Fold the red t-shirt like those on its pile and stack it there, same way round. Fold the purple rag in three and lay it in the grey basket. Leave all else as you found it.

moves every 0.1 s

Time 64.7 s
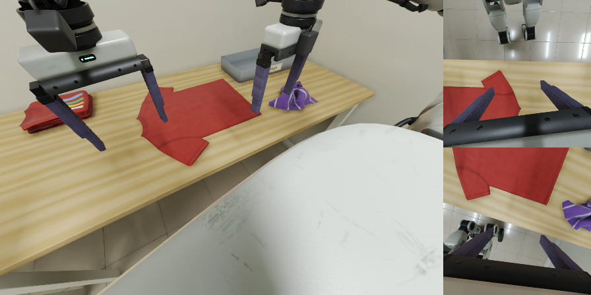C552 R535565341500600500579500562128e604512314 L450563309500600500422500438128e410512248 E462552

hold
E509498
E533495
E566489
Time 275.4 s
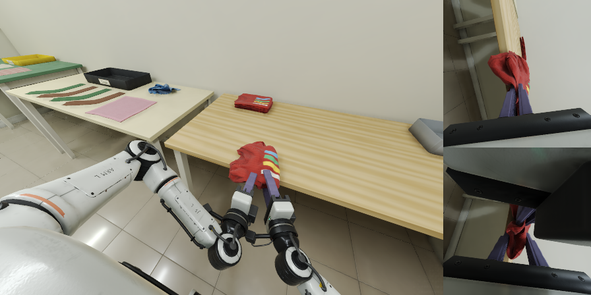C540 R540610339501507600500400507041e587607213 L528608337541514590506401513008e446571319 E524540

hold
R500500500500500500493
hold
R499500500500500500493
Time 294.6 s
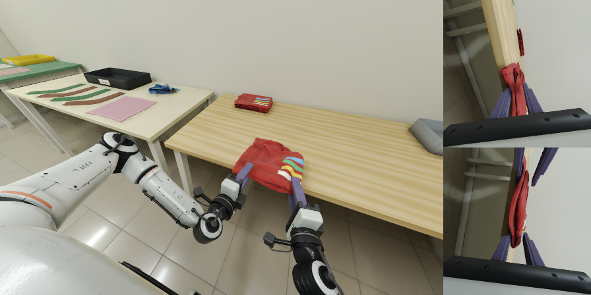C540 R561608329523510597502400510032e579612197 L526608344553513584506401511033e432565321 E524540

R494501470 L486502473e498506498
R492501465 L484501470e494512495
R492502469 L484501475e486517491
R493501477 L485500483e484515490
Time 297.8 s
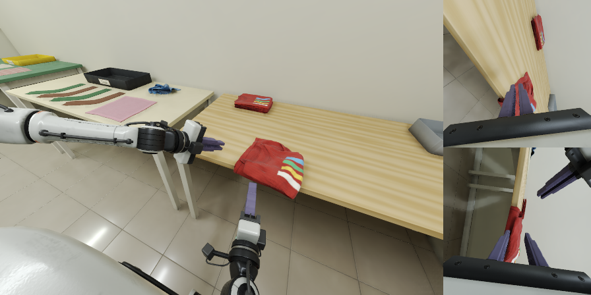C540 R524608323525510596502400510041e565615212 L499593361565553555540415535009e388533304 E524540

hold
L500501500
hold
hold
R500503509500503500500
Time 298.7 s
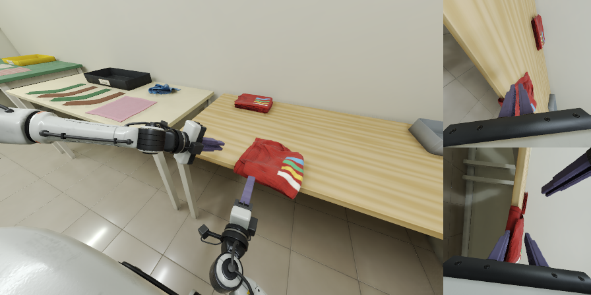C540 R525610332537509593503400508041e558614219 L499593361565553555540415535009e388533304 E524540

R505501519500507500500
R506501520500504500500
R506500520
R506499518
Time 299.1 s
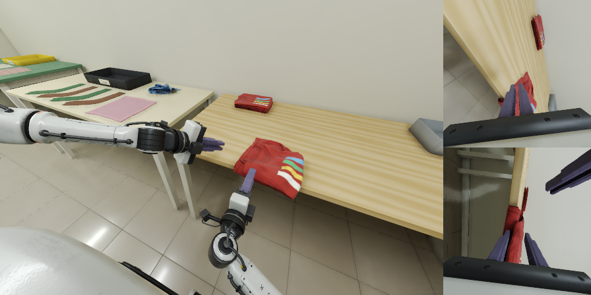C540 R528610341541508591504400508041e554612227 L499593361565553555540415535009e388533304 E524540

R505498514
R503496509
R501492504
R501487501
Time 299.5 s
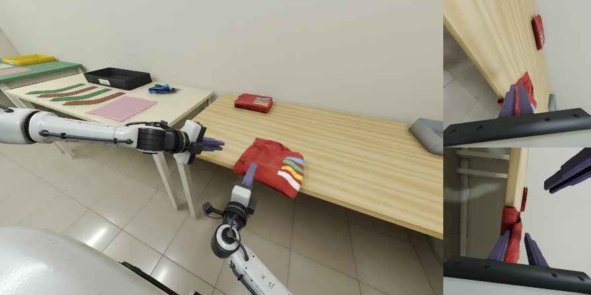C540 R529607344541509591504400508041e554611230 L499593361565553555540415535009e388533304 E524540

R501485501
R501488501
R501490502
R502494504
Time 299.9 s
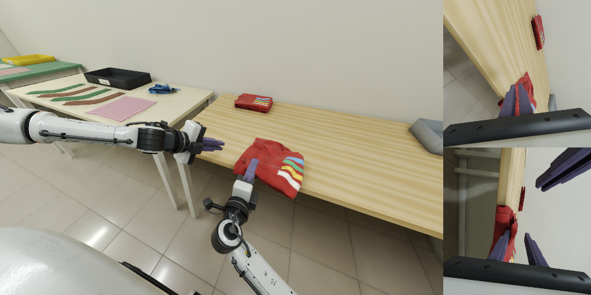C540 R530602345541509591504400508041e554610231 L499593361565553555540415535009e388533304 E524540

R503498506
R504500509
R505500511
R505500513
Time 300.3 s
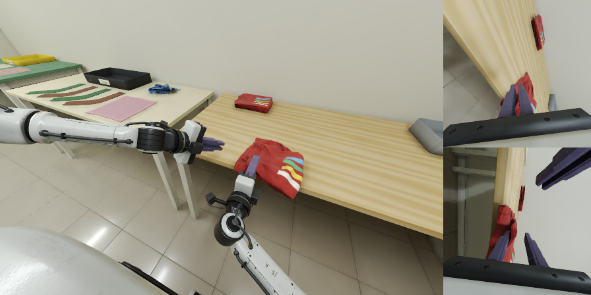C540 R532602349541509591504400508041e554609233 L499593361565553555540415535009e388533304 E524540

R505499513
R504500508
hold
hold
R500500500
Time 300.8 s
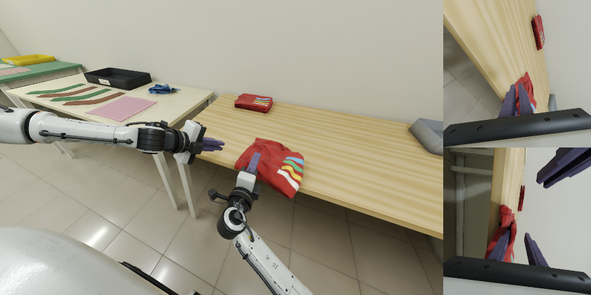C540 R533602352541509591504400508041e554608235 L499593361565553555540415535009e388533304 E524540

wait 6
R500500500500500500460
hold
hold
hold
hold
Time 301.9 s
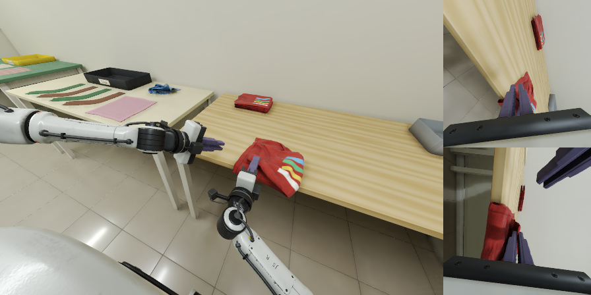C540 R533602352541509591504400508004e554608235 L499593361565553555540415535009e388533304 E524540

hold
hold
R500493498502501504500
R501484495505501510500
R502480492506501514500e500501497
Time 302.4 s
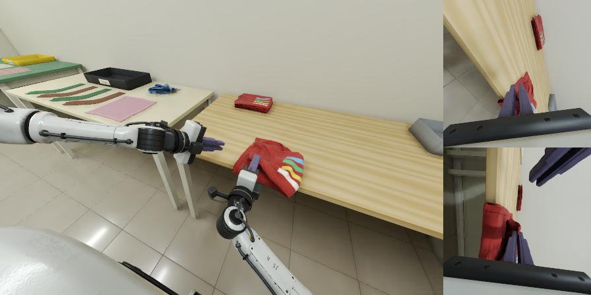C540 R533598351541508591511401504004e554609234 L499593361565553555540415535009e388533304 E524540

R503480491506502515500
R504480492507502515500
R504481493507502514500
R505483494507502514500
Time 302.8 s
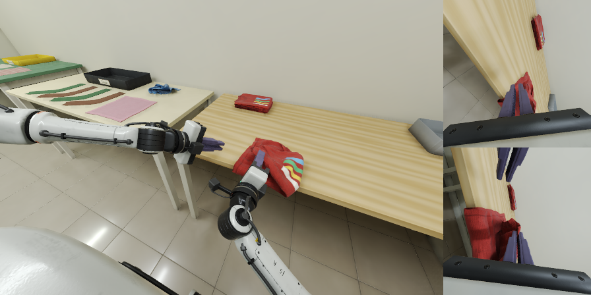C540 R535590347541509591532406494004e553610233 L499593361565553555540415535009e388533304 E524540

R506484494507501515500
R507486495507501515500
R509487496507502515500
R510487496507502515500
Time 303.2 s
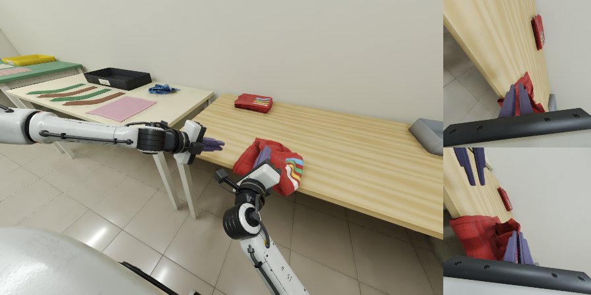C540 R538584345541509591553417484004e551610230 L499593361565553555540415535009e388533304 E524540

R511488495507502515500
R512488494507502515500
R512488494507502516500
R513489494507501516500e502502495
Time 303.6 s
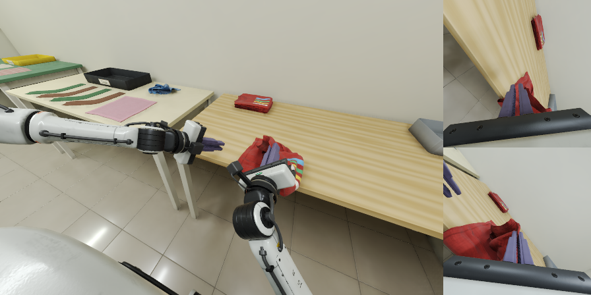C540 R543578343542509590570433474004e550611228 L499593361565553555540415535009e388533304 E524540

R514490494508501515500e509501497
R516490494508502515500e509502497
R517490493507502515500
R517492492507502516500
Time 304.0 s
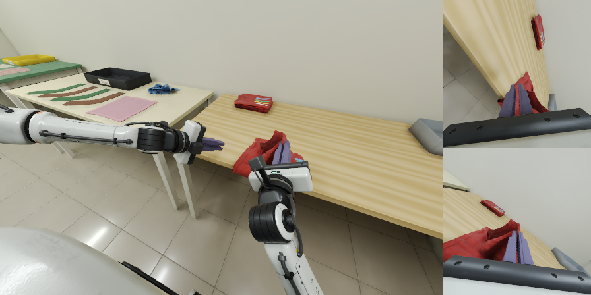C540 R550574340541508591583455466004e553612226 L499593361565553555540415535009e388533304 E524540

R518492492507502516500
R519493492507501515500
R520494492507501515500e508502493
R520496492507502515500e510502493
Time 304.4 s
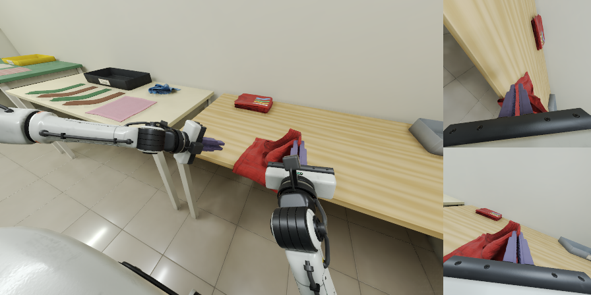C540 R558571336541509591590480461004e554613223 L499593361565553555540415535009e388533304 E524540

R520496492507502515500
R515497494505501511500
hold
R501500499
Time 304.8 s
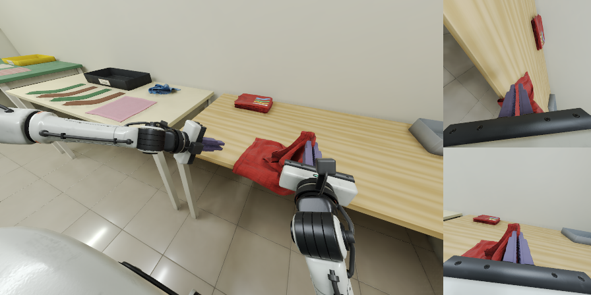C540 R564569334541508591591497459004e555614220 L499593361565553555540415535009e388533304 E524540

hold
hold
hold
hold
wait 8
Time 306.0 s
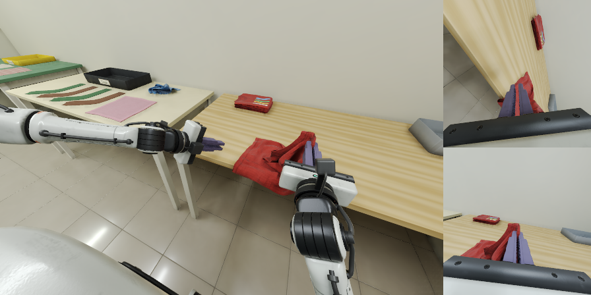C540 R564570334541508591591496459004e555614220 L499593361565553555540415535009e388533304 E524540

L506501498493500498503
L513501496487501495506e509495507
L517500496485501494500e509497508
L516501495485501494503e510497508
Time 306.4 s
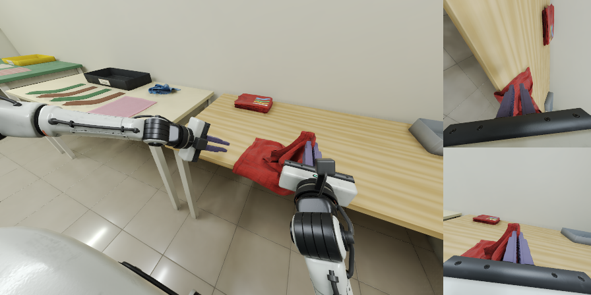C540 R564570334541508591591496459004e555614220 L505593360569558544535421550018e390532306 E524540

L516500495485501494500e510495508
L516500495485500494503e510496508
L516500495484500493500e510500508
L515500496484500493500e508503507
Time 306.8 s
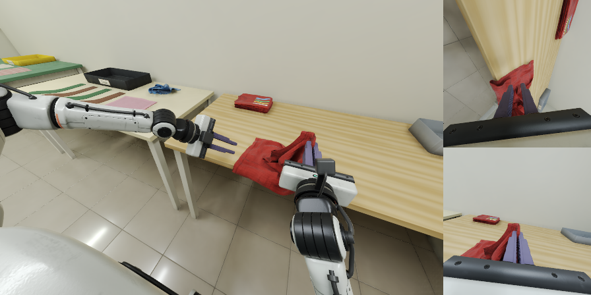C540 R564570334541508591591496459004e555614220 L512594358575559530528431567021e395530310 E524540

L515500496485501494500
L516500495485501494505
L517500494484501494500
L516499495484500494503
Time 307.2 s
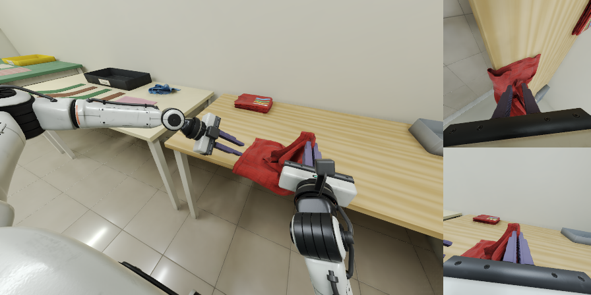C540 R564570333541508591591496459004e555614220 L519594356580558515523447581029e399534313 E524540

L516499495485500493500
L516499495485501493500
L515499495485501494500
L515498496485500494506
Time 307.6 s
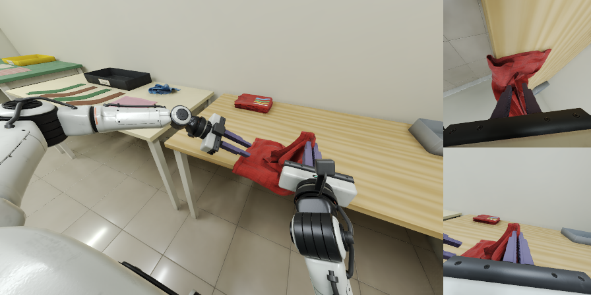C540 R564570333541508591591496459004e555614220 L526593354585552502520465592035e404541316 E524540

L516497495485500493500
L516498495485501493500
L516498496485501494500
L515498496485500494505e514522504
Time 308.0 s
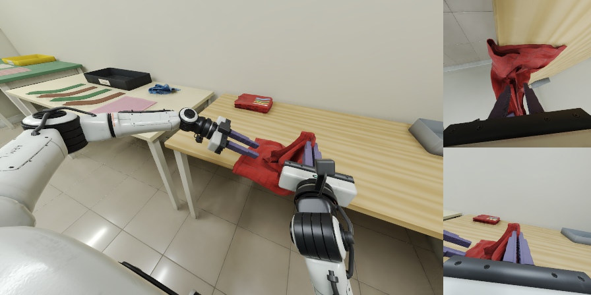C540 R564570333541508591591496459004e555614220 L533592352590543490518485597040e410548318 E524540

L515498496485500494500e513525502
L513499497486500494500e513523501
L509498498491500496500
hold
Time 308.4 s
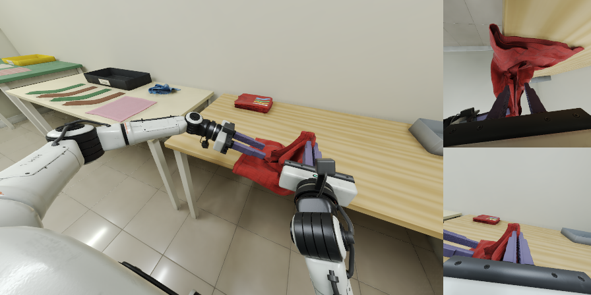C540 R564570334541508591591496459004e555614220 L538591350592534483518501598040e415557319 E524540

hold
hold
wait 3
L506503499
L511505499e509510501
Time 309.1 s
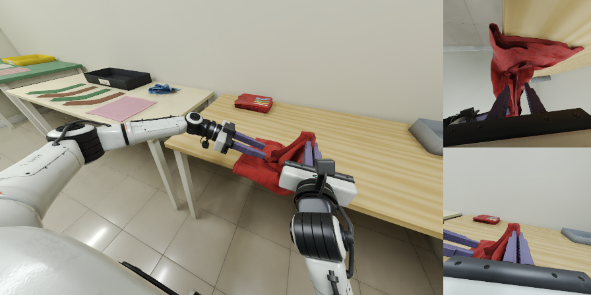C540 R564570334541508591591496459004e555614220 L539592350593534483518501598040e415557319 E524540

L514506498e511515500
L513506498e511513500
L513505498
L513505498
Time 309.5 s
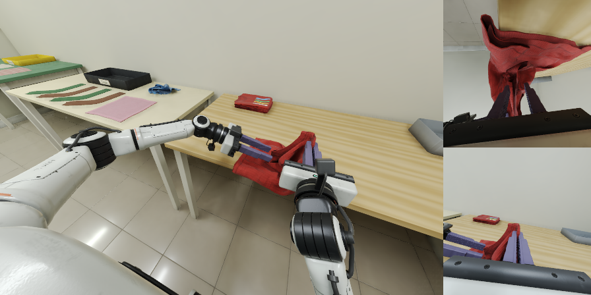C540 R564570334541508591591496459004e555614220 L544594350592534483518501598040e420562319 E524540

L513506498
L512506499
L508503499
hold
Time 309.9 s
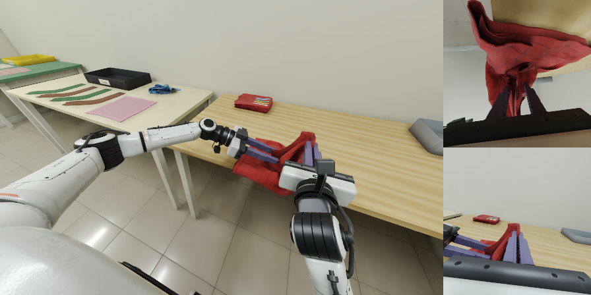C540 R564570334541508591591496459004e555614220 L549596349592534483518501598040e424564320 E524540

hold
L499499500500500500460
hold
L500500500
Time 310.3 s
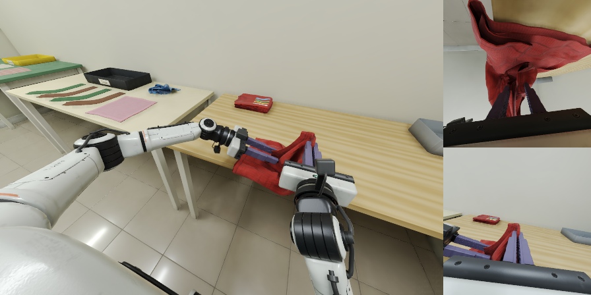C540 R564570334541508591591496459004e555614220 L549596349592534483518501598040e424564320 E524540

hold
hold
hold
hold
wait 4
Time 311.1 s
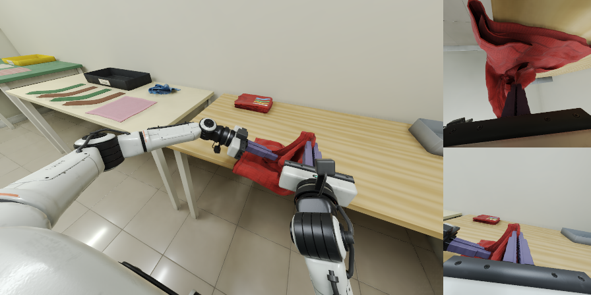C540 R564570334541508591591496459004e555614220 L549596349592534483518501598002e424564320 E524540

R500500500500500501500 L502495504507502501500
R500501499 L505490509514504502500
R500501498 L507488510517505502500
R500501498501500501500 L507489510517505502500
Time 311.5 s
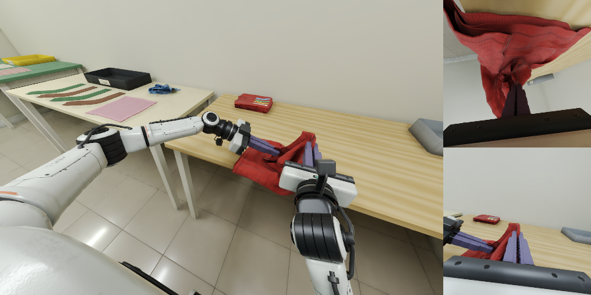C540 R564570333541509591591497459004e555614219 L551593352591539484523485596002e427561322 E524540

R501500498 L508489509516504502500
R502500497 L508489509516504503500
R502501497500500501500 L509489508517504502500e509486505
R502501498 L510490507517504502500e508486504
